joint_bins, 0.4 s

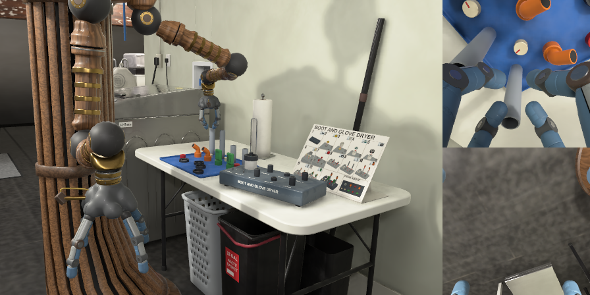R joints 5 -5 50 112 4 -109 -119, 301 -599 93, 0 0 -100, 42 91 0, 195, tips 0 -110 179, 109 0 179, 0 109 179, -109 0 179. L joints 23 67 102 99 -60 -79 -71, 244 822 199, 4 10 -99, -56 -82 -11, 39, tips 0 30 179, 29 0 178, 0 -29 179, -30 0 179. Torso joints 493. Base. Camera 720 -1440 547, -17 96 -20, 98 18 2

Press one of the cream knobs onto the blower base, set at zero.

128 128 128 128 128 128 128 255 128 128 128 128 128 128 128 128 128 128 128 128 137 111 141 98 143 151 137 52 128 128 128 128 128 128 128 128 128 128 128 128 128 128 128 128
